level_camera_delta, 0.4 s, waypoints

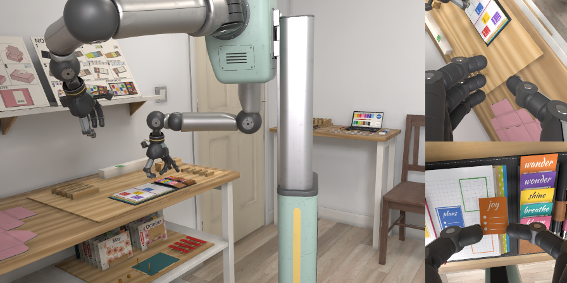R -236 441 1612, -4 99 12, 63 -7 78, 23, tips 0 -23 129, 23 94 136, 0 18 131, -23 93 137. L -368 180 1230, 7 79 61, 5 60 -80, 22, tips 0 21 145, 23 -19 146, 0 -19 146, -23 -19 147. Base. Camera 1300, -1 19 98, 100 3 0

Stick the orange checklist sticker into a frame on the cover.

R528514453496500492485t500502499i500500500m500496498r500500500 L500500500500500500501t500499500i500500500m500499500r500500500 B500500500
